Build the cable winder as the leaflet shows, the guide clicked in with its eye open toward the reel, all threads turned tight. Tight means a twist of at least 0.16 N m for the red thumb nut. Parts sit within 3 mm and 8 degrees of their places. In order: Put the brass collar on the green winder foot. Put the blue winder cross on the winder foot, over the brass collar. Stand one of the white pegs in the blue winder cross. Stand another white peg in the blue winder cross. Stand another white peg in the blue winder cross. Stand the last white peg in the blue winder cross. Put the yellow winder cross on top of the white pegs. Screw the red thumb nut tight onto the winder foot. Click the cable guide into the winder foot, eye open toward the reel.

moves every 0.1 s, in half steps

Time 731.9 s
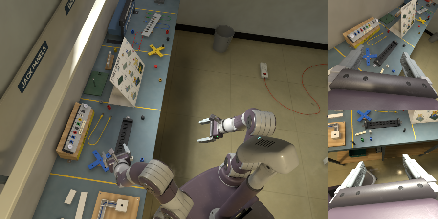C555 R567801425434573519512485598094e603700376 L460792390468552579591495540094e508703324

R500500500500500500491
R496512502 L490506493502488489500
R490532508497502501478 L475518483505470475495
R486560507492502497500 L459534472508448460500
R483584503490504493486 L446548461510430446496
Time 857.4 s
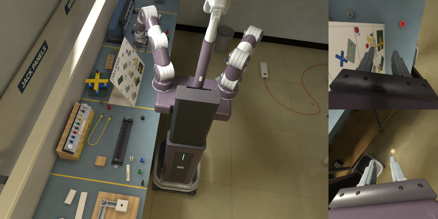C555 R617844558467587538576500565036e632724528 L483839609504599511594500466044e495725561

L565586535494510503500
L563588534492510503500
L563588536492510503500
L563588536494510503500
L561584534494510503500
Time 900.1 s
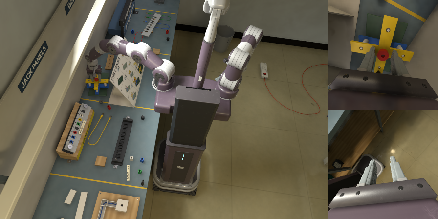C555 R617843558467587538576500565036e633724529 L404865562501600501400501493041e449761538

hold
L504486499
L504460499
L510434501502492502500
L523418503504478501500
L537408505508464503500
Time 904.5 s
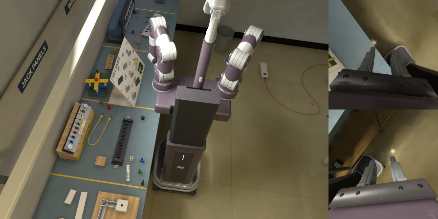C555 R618844558467587538576501565036e633724529 L527844568540587530560500420041e507726540

B490496518
B479491537
B470486552
B465483561
B465483562
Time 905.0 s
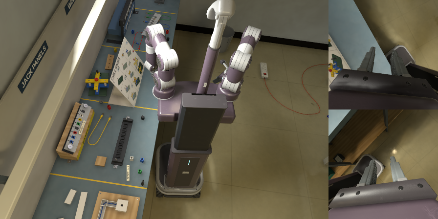C555 R611843553462587533566500575036e630724526 L520844551536587535571500429041e504725520

B469485555
B477490541
B488495522
B493499513
B488500521
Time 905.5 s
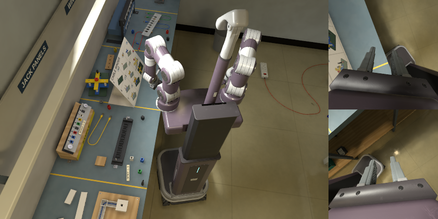C555 R606844548458586528556501583036e628724524 L516844534530587540579500439041e504726501

B477500539
B468499555
B463499562
B463499560
B469499551
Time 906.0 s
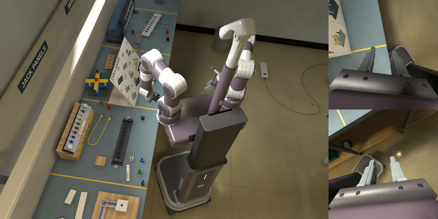C555 R595843538454586521542500591036e620724518 L508844510524587544588500453041e502725472

B479500536
B491500518
B493503514
B488507526
B478511545
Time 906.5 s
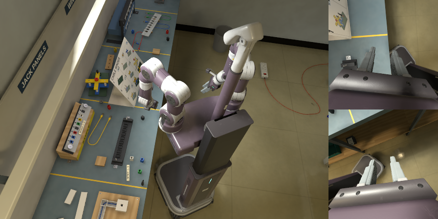C555 R586844533452587514531501595036e614724514 L504844494518587546593500463041e501726458

B471514558
B468516562
B470515559
B477512547
B486507530
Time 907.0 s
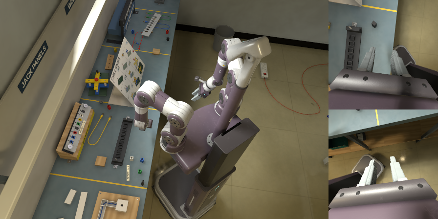C555 R570843515450587506512500599036e599724504 L495844461510586549598500481041e500726426

B494504515
B495506516
B491514531
B485521549
B481526559
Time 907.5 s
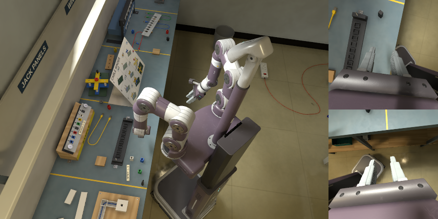C555 R558844508450586499501501600036e590724498 L491844446504587549600500493041e499726411

B480528562
B482526557
B486520546
B492511527
B496505514
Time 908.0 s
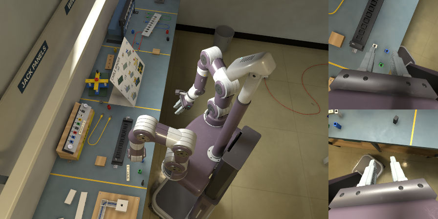C555 R540843487451587492483500599036e573724486 L484844415495586550599500510041e499726383

B496508517
B492516533
B488525550
B484530560
B484531562
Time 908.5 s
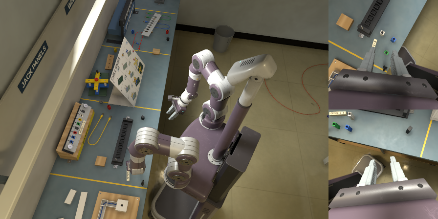C555 R528844472452587484470501595036e560724474 L482844393488587548597500524041e501726363

B485527556
B489520542
B494511523
B498506513
B497510520
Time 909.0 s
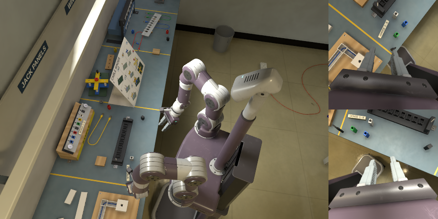C555 R518843455455587479458500591036e550724462 L484844370482587547593500536041e505725344

B493519537
B488528553
B486532561
B486532561
B489528553
